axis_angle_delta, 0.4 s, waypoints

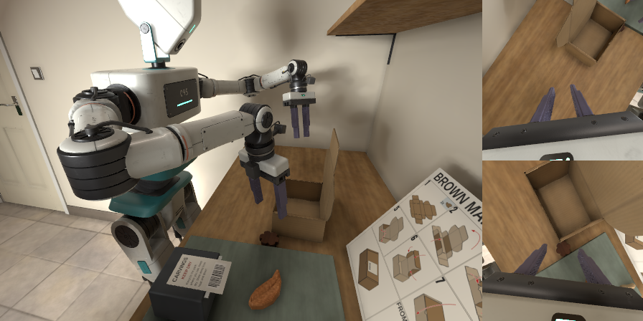R 464 -157 120, 13 17 -98, 82 -58 1, 79. L 520 246 202, 17 -24 -96, -73 -69 5, 40. Base. Camera 540 -683 493, -26 87 -41, 96 28 -1

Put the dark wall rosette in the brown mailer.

right position: 0.5 -1.4 -0.2; rotation: -0.01 0.01 1.00 32.6; gripper: 9.1
left position: 0.0 0.0 0.0
base: 0.0 0.0 0.0
